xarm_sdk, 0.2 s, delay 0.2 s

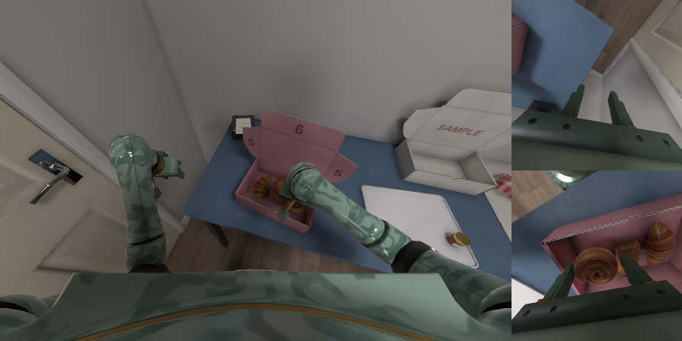R 363 -139 99, 19 -10 -98, 45 89 0, 81. L 431 281 165, 34 1 -94, -3 100 0, 44. Base. Head 0 55. Camera 111 0 653, 57 0 -82, 0 -100 0
right.set_servo_cartesian([362.7, -139.0, 99.0, -179.9, 12.0, 153.3])
right.set_gripper_position(628)
left.set_servo_cartesian([431.3, 280.9, 165.0, -179.9, 19.6, -178.4])
left.set_gripper_position(340)
base.move(0.0, 0.0, 0.0)
head.move(0.0, 55.0)

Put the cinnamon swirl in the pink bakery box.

right.set_servo_cartesian([363.1, -139.8, 27.7, -180.1, 12.3, 153.4])
right.set_gripper_position(618)
left.set_servo_cartesian([431.4, 280.9, 165.1, -179.8, 19.6, -178.4])
base.move(0.0, -0.2, 0.0)
head.move(-0.1, 55.0)
